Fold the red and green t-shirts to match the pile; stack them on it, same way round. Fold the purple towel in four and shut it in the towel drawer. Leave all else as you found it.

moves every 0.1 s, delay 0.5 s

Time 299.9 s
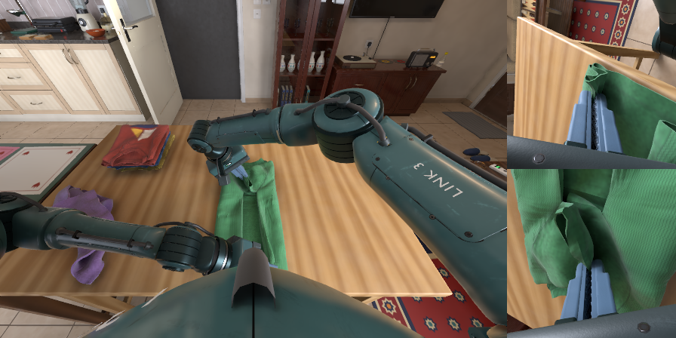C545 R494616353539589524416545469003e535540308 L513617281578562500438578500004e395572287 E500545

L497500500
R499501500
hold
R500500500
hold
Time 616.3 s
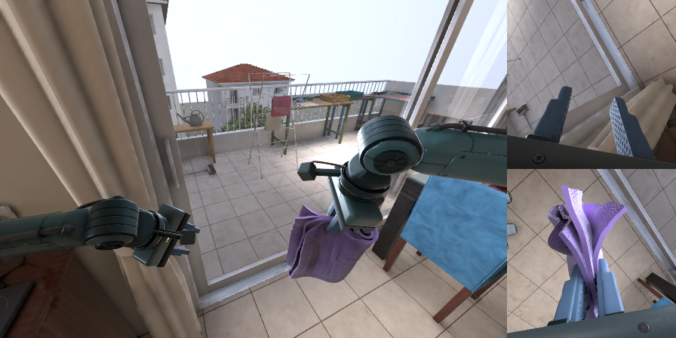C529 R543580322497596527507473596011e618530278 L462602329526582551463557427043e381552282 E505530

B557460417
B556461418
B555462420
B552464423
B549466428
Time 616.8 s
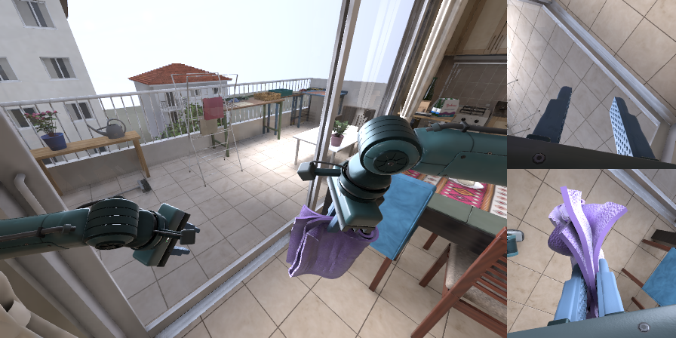C529 R543580322497596527507473596011e614530278 L462602329526582551463557427043e377552276 E505530

B546469433
B543471438
B539475445
B534478451
B528482459
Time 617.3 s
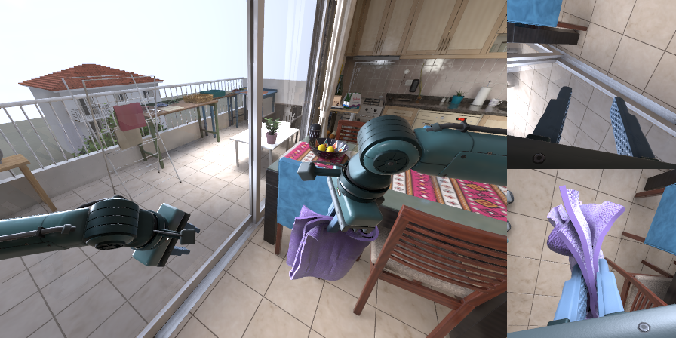C530 R543580322497596527507473596011e617530278 L462602329526582551462557427043e381552281 E505530

B523485468
B517489476
B511493484
hold
B502501496
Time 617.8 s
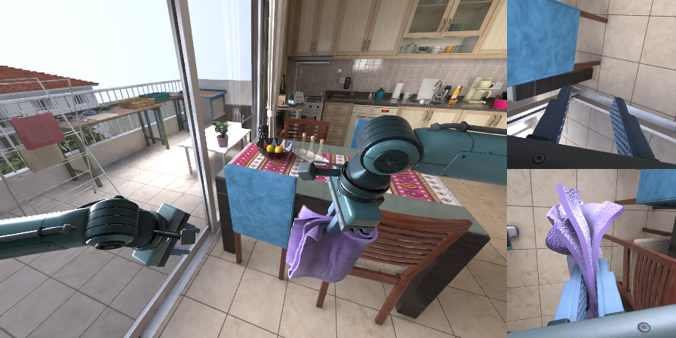C530 R543580321497596527507473596011e616530278 L462602329526582551462557427043e379552278 E505530

B503502493
B506503485
B508504479
B511505472
B513506466
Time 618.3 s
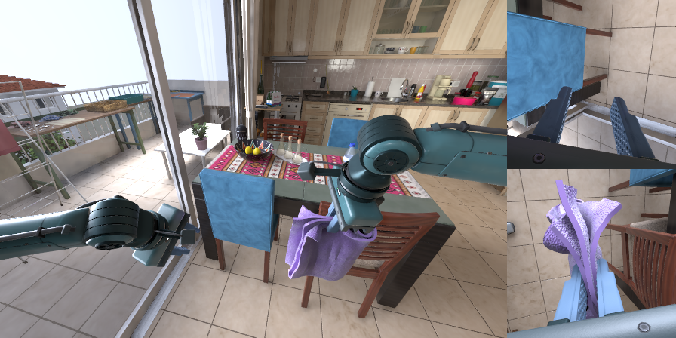C529 R543580322497596527507473596011e614530278 L462602329526582551462557427043e377552276 E505530

B515508460
B517509455
B520510449
B522510444
B524511438
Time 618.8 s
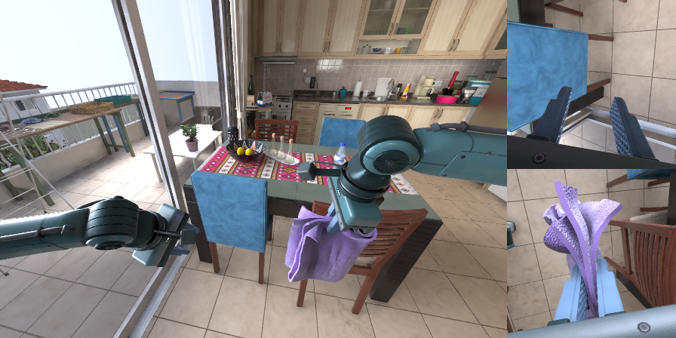C529 R543580322497596527507473596011e614530279 L462602329526582551463557427043e377552276 E505530

B525512434
B526513431
B528513427
B530513424
B531514420
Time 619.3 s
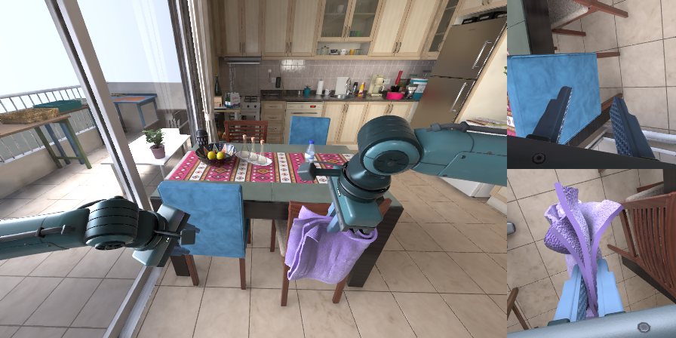C529 R543580322497596527507473596011e615530277 L462602329526582551463557427043e378552280 E505530

B531514418
B532515416
B533515415
B534515412
B534515412
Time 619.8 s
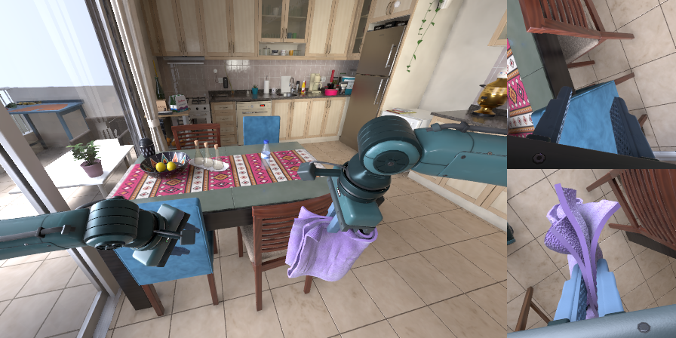C529 R543580322497596527507473596011e615530277 L462602329526582551463557427043e378552281 E505530

B534515412
B534515413
B533515413
B532515415
B532515418
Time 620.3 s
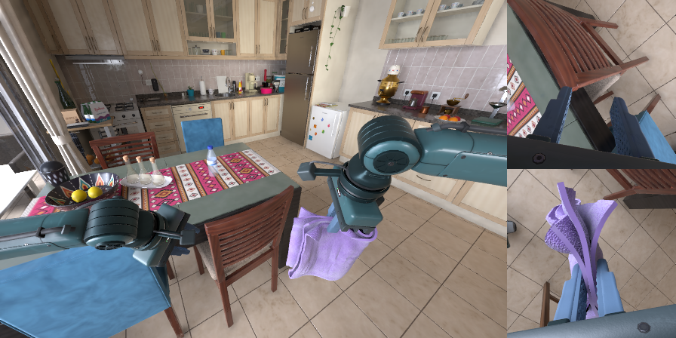C529 R543580322497596527507473596011e614530278 L462602329526582551463557427043e378552276 E505530

B532515419
B530514421
B529513424
B527512429
B526512433
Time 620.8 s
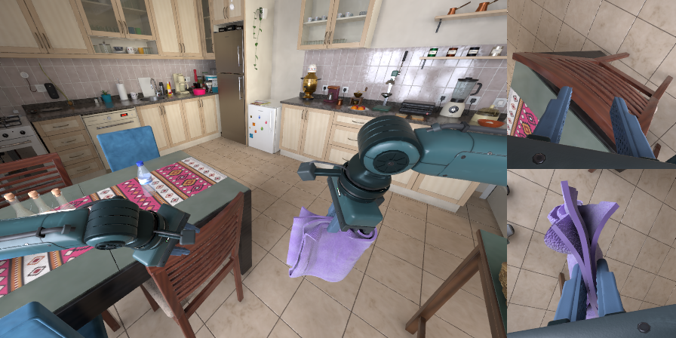C529 R543580322497596527507473596011e615530277 L462602329526582551463557427043e378552281 E505530

B524512437
B523511440
B520510446
B518509451
B516508457
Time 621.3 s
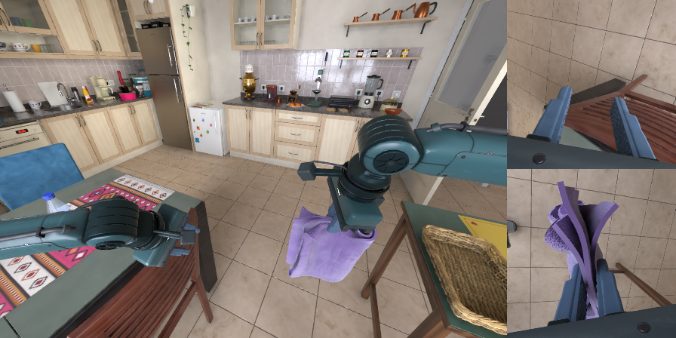C529 R543580322497596527507473596011e614530279 L462602329526582551462557427043e377552276 E505530

B514507463
B512506469
B510505475
B507504482
B504503488
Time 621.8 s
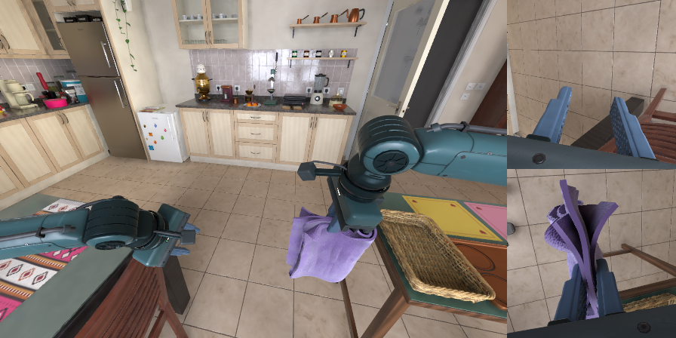C529 R543580322497596527507473596011e615530278 L462602329526582551463557427043e378552279 E505530

hold
hold
hold
hold
hold
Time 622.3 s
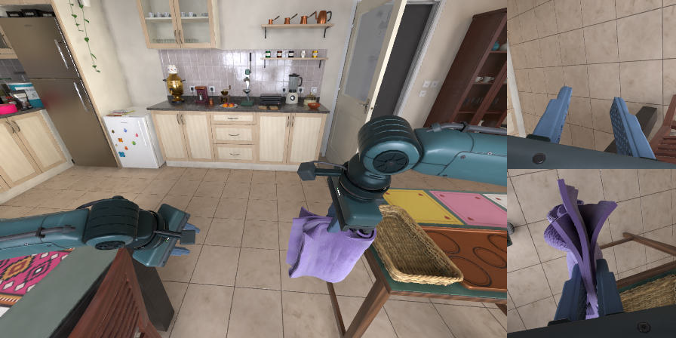C529 R543580322497596527507473596011e614530278 L462602329526582551463557427043e377552276 E505530

hold
hold
hold
hold
hold
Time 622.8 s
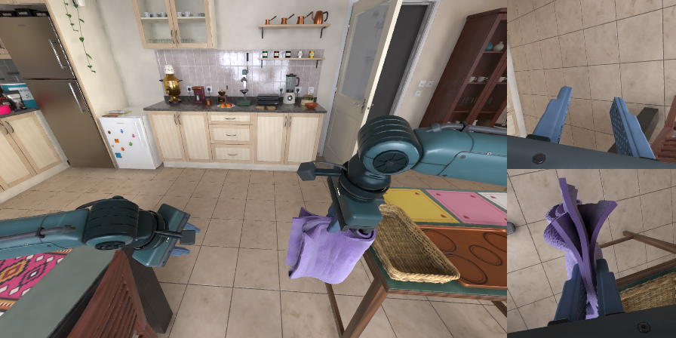C529 R543580322497596527507473596011e614530279 L462602329526582551463557427043e377552276 E505530

hold
hold
hold
hold
hold
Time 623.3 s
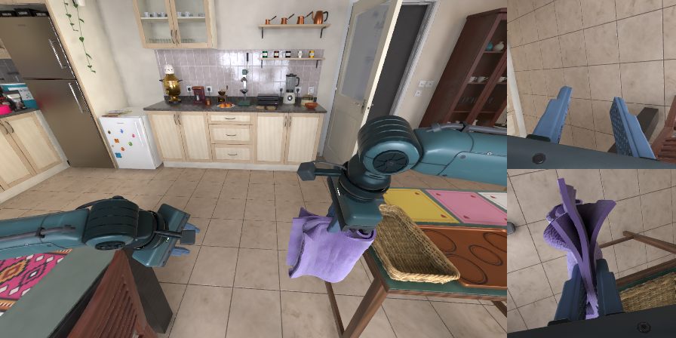C529 R543580322497596527507473596011e614530279 L462602329526582551463557427043e377552276 E505530

hold
hold
E501503
E501520
E500546
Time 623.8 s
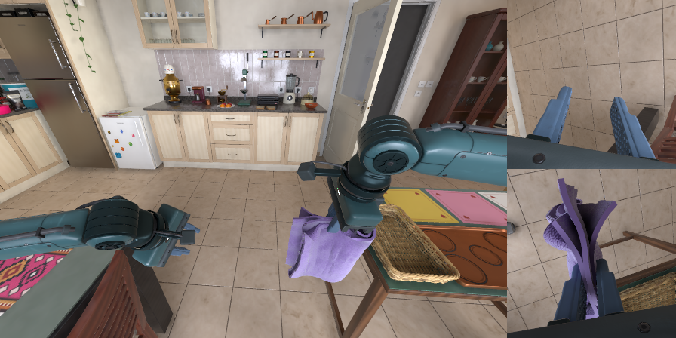C529 R543580322497596527507473596011e614530279 L462602329526582551463557427043e377552276 E505530

E500567
E500569
E500549
hold
hold
hold
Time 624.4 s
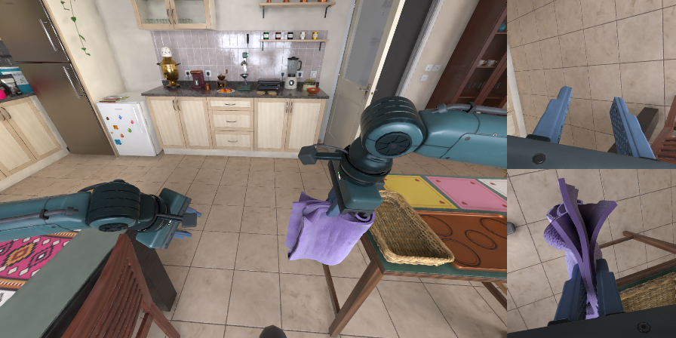C538 R543576322497596527507473596011e614527279 L462599330526582551462557427043e377548277 E505538

hold
hold
hold
hold
B502500500
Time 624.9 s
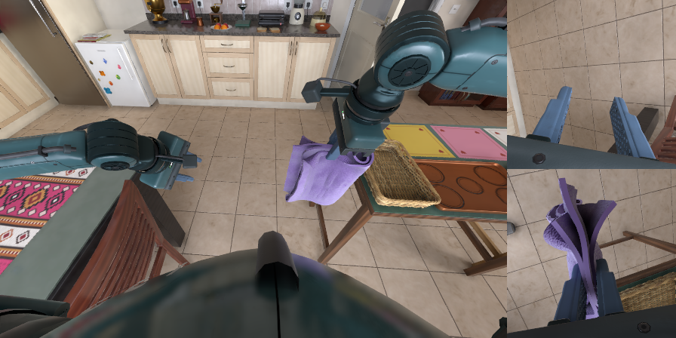C547 R543573324497596527507473596011e614523281 L462595332526582551462557427043e377545278 E505548

B506500500
B511500500
B516500501
B521501501
B526501501
B530501500
B534500500
B538500501
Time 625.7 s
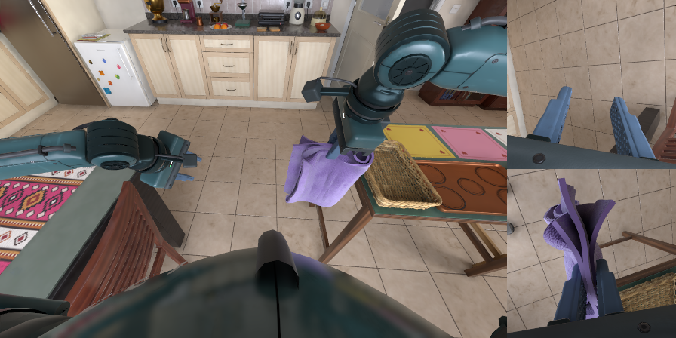C547 R543573324497596527507473596011e614523281 L462595332526582551462557427043e377545278 E505548

B543501501
B546501501
B550501501
B553501502
B557502502
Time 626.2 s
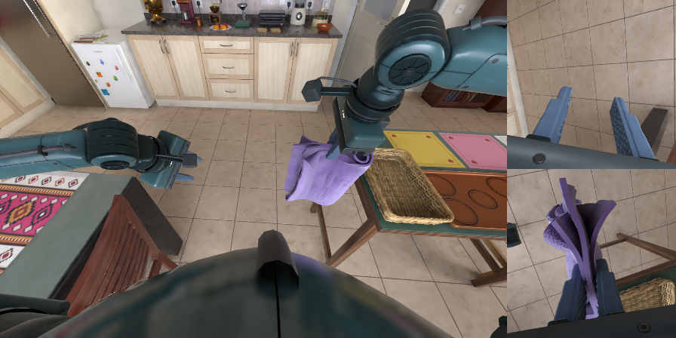C547 R543573324497596527507473596011e614523279 L462595332526582551462557427043e377545276 E505548

B560501501
B563501501
B566501501
B567502502
B569502502
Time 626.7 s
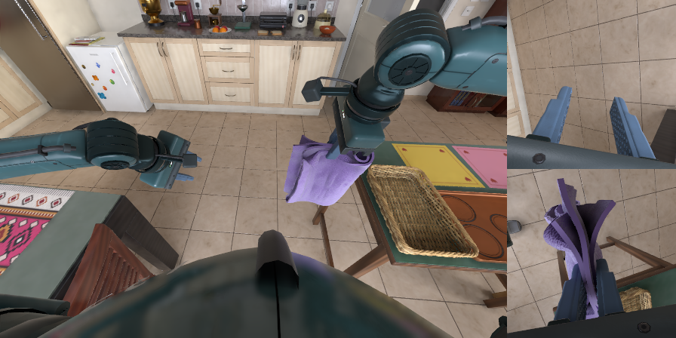C547 R543573324497596527507473596011e614523281 L462595332526582551462557427043e377545279 E505548

B573502502
B574501501
B574501501
B576502502
B577502502
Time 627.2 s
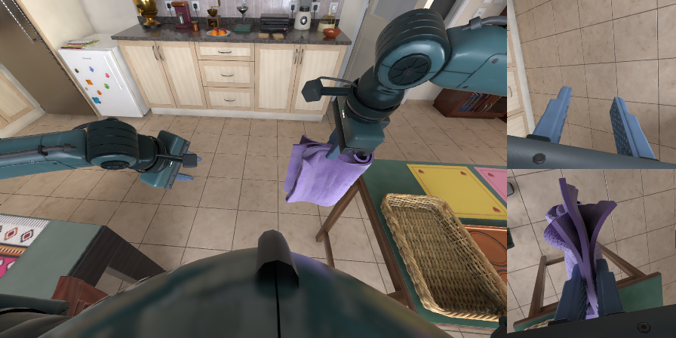C547 R543573324497596527507473596011e614523281 L462595332526582551462557427043e377545279 E505548

B578502502
B578501502
B578501502
B577502502
B576502502
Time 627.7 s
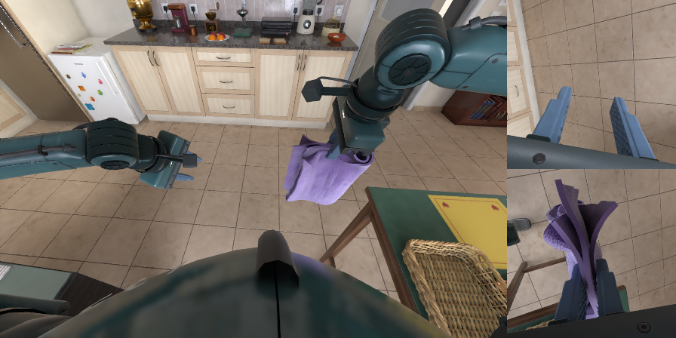C547 R543573324497596527507473596011e614523277 L462595332526582551462557427043e377545275 E505548

B575502502
B574501501
B573501501
B571501502
B570502502
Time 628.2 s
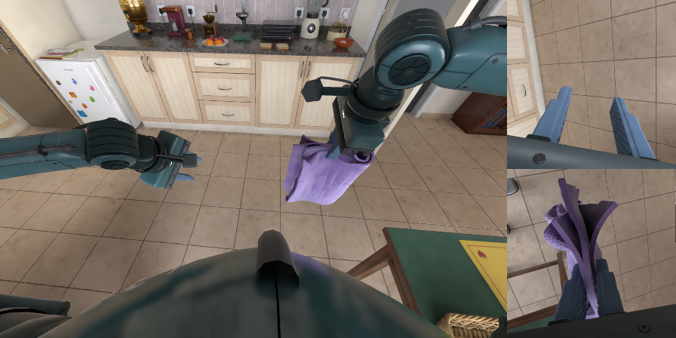C548 R543573324497596527507473596011e614523281 L462595332526582551462557427043e377545278 E505548

B567502502
B564502501
B561501501
B559501501
B555501502
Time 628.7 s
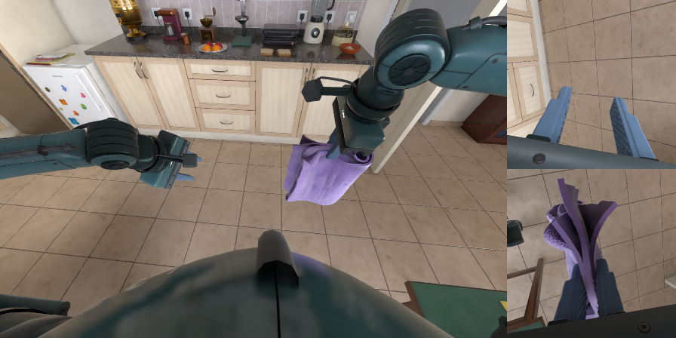C547 R543573324497596527507473596011e614523281 L462595332526582551462557427043e377545278 E505548

B552501501
B548501501
B544501501
B540501501
B535501501
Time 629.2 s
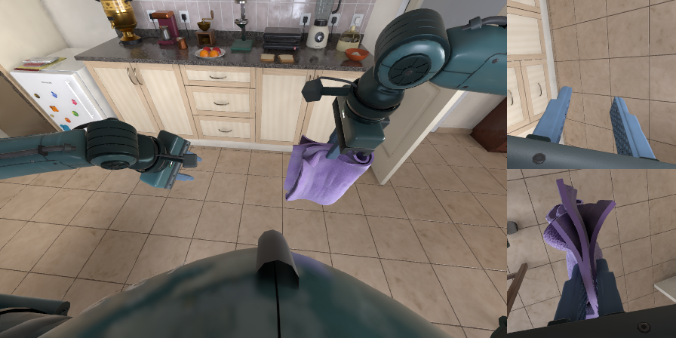C548 R543573324497596527507473596011e614523277 L462595332526582551462557427043e377545275 E505548

B531501501
B527500501
B523500500
B518500500
B513501500
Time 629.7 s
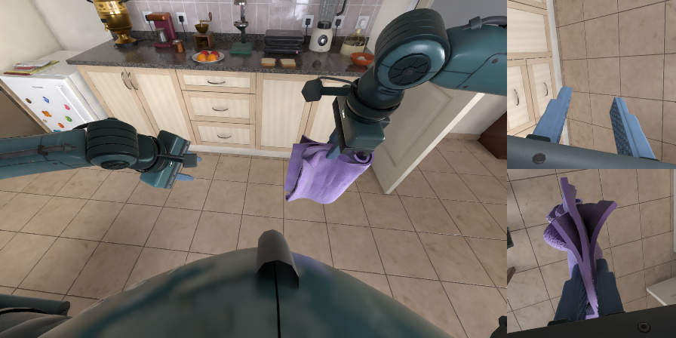C548 R543573324497596527507473596011e614523280 L462595332526582551462557427043e377545278 E505548

B509500500
hold
B503501500
B506503500
B512505500
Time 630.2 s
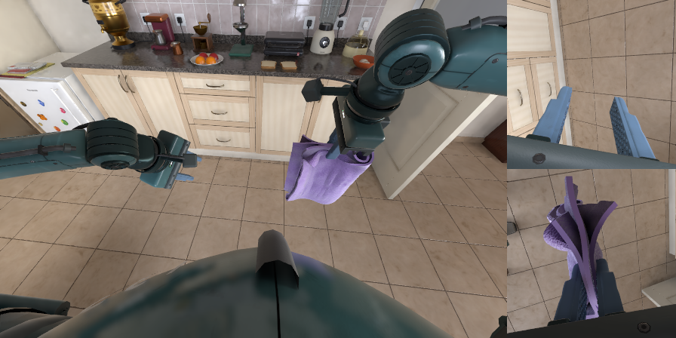C548 R543573324497596527507473596011e614523280 L462595332526582551462557427043e377545277 E505548

B518508500
B524511500
B529513500
B534515500
B539517500
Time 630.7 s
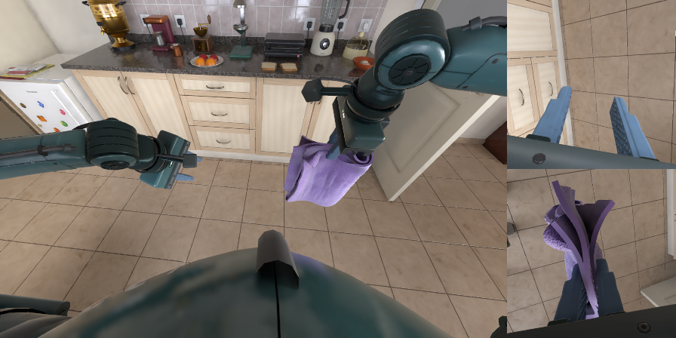C547 R543572324497596527507473596011e614523280 L462595332526582551462557427043e378545278 E505548

B543519500
B547520499
B551522499
B555524500
B559526500
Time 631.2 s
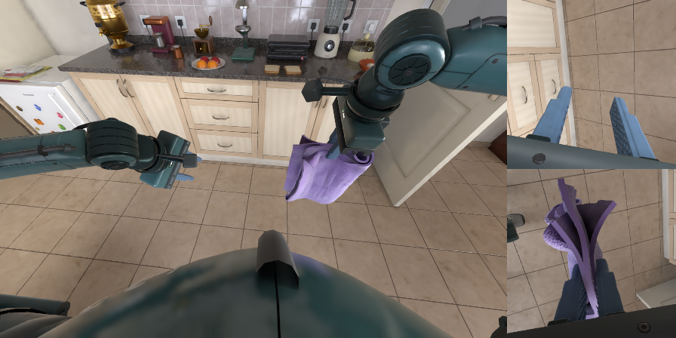C547 R543573324497596527507473596011e614523281 L462595332526582551462557427043e377545278 E505548

B560527499
B563528499
B566529500
B568530500
B568530499
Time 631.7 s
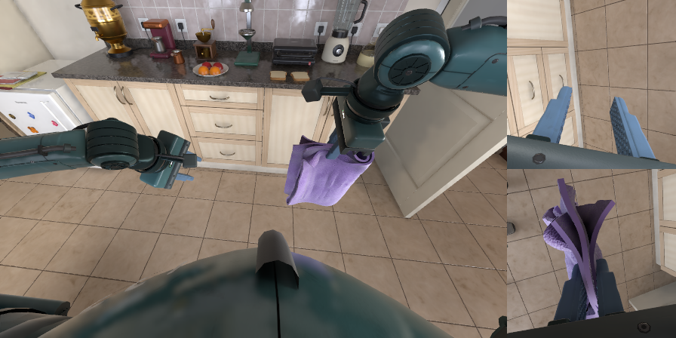C547 R543573324497596527507473596011e614523281 L462595332526582551462557427043e377545278 E505548

B569530499
B570531499
B569530500
B569530500
B567530499
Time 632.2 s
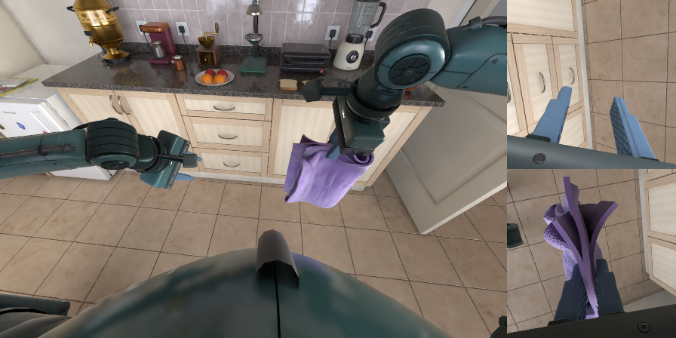C548 R543573324497596527507473596011e616523277 L462595332526582551462557427043e379545274 E505548

B566529499
B564528499
B562527500
B559526500
B556525500
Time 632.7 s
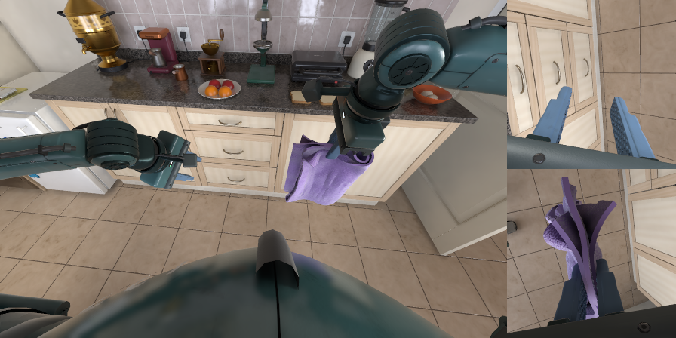C548 R543573324497596527507473596011e616523277 L462595332526582551462557427043e379545274 E505548

B553524499
B549522499
B545519500
B541517500
B536516500
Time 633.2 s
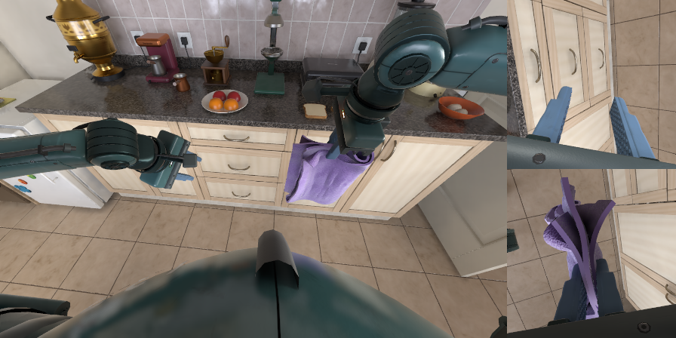C548 R543573324497596527507473596011e615523277 L462595332526582551462557427043e378545275 E505548

B530514499
B525511500
B520509500
B515506500
B509504500
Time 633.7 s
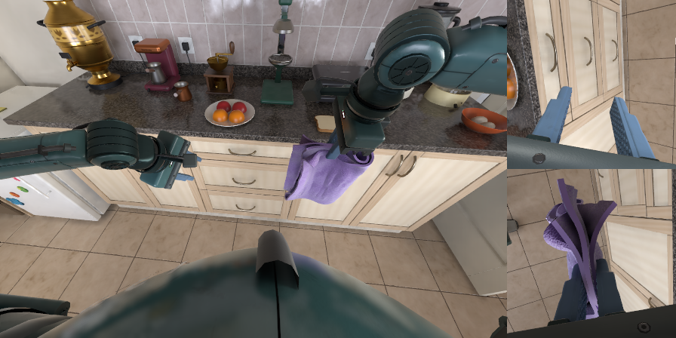C548 R543573324497596527507473596011e614523280 L462595331526582551462557427043e377545278 E505548

hold
hold
hold
hold
hold
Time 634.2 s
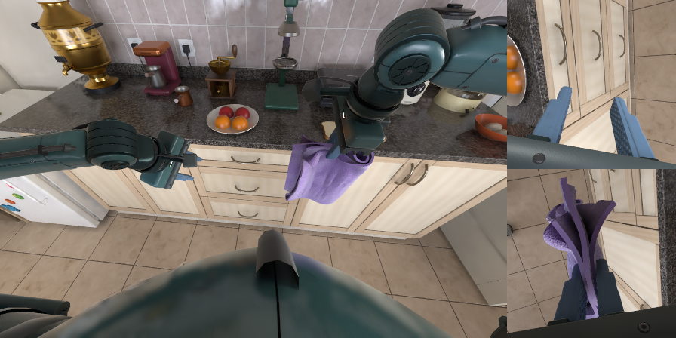C548 R543573324497596527507473596011e614523280 L462595332526582551462557427043e378545278 E505548

hold
hold
hold
hold
hold
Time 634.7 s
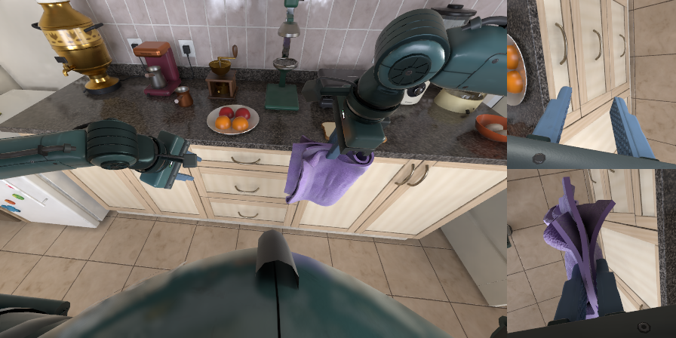C548 R543573324497596527507473596011e614523280 L462595332526582551462557427043e377545278 E505548

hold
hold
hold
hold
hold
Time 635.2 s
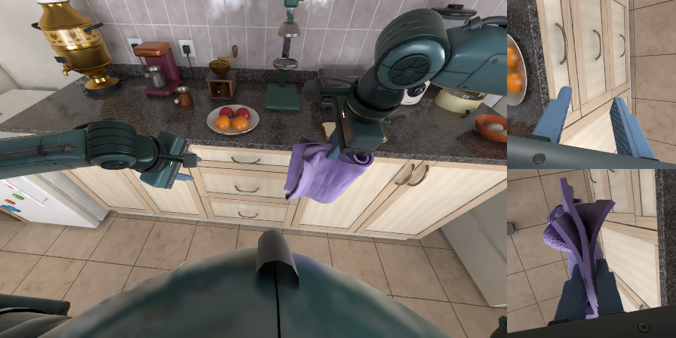C548 R543573324497596527507473596011e614523281 L462595332526582551462557427043e377545278 E505548

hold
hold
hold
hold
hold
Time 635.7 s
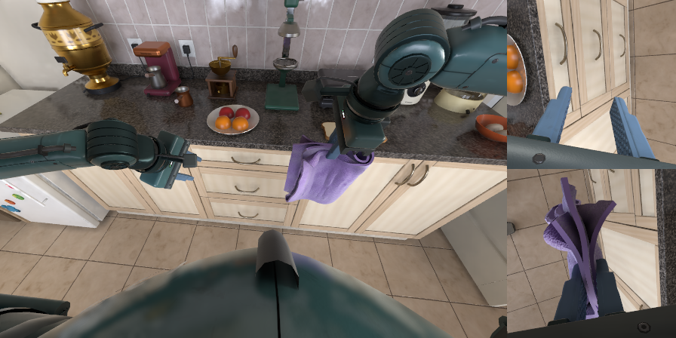C548 R543573324497596527507473596011e614523281 L462595332526582551462557427043e377545278 E505548

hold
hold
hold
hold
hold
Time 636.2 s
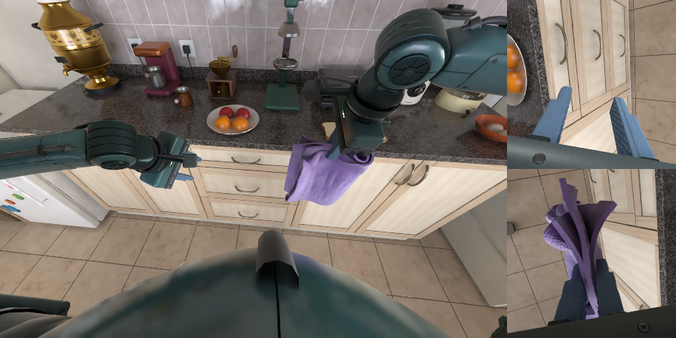C548 R543573324497596527507473596011e614523281 L462595332526582551462557427043e377545278 E505548

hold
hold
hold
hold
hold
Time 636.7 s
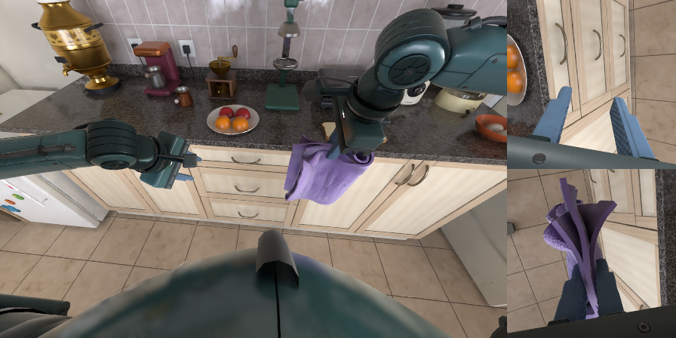C548 R543573324497596527507473596011e614523281 L462595332526582551462557427043e377545278 E505548

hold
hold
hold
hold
L505512511502500499500
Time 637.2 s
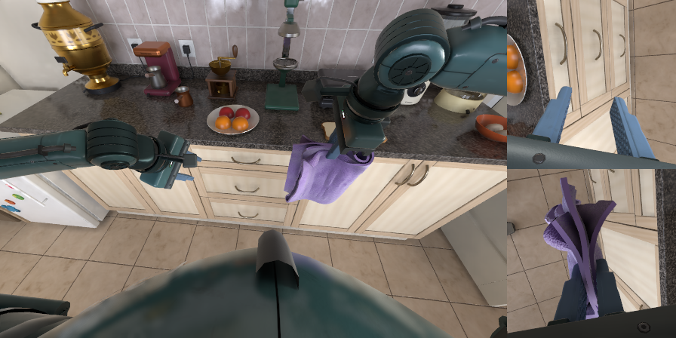C548 R543573324497596527507473596011e614523281 L462595332526582551462557427043e377545278 E505548

L510523522505499498500
L513529527506499497500
L513528527507499496500
L513529527507499497500
L512528527506499497500
L512527527506499497500
